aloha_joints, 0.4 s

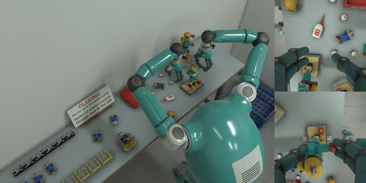R joints 144 88 -88 120 -63 95 53, 420 -237 191, -1 -2 -100, -99 -15 1, 50, tips 0 -34 146, 12 32 147, -12 35 147. L joints 135 38 -72 93 -72 97 96, 449 -42 180, 0 0 -100, 99 16 0, 44, tips 0 31 146, 12 -30 147, -12 -30 147. Torso joints 337. Base. Camera -365 696 1475, 52 -31 -80, -54 -84 -3
[2.362, 0.664, -1.255, 1.615, -1.250, 1.698, 1.669, 0.35, 0.000, 0.031, 0.146, 0.012, -0.030, 0.147, -0.012, -0.030, 0.147, 2.508, 1.539, -1.541, 2.092, -1.100, 1.659, 0.928, 0.40, 0.000, -0.034, 0.146, 0.012, 0.032, 0.147, -0.012, 0.035, 0.147, 0.337, 0.000, 0.000, 0.000]

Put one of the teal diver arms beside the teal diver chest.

[2.362, 0.664, -1.255, 1.614, -1.250, 1.698, 1.669, 0.35, 0.000, 0.031, 0.146, 0.012, -0.030, 0.147, -0.012, -0.030, 0.147, 2.500, 1.541, -1.541, 2.098, -1.106, 1.652, 0.930, 0.28, 0.000, -0.028, 0.145, 0.012, 0.028, 0.146, -0.012, 0.031, 0.146, 0.338, 0.000, 0.000, 0.000]
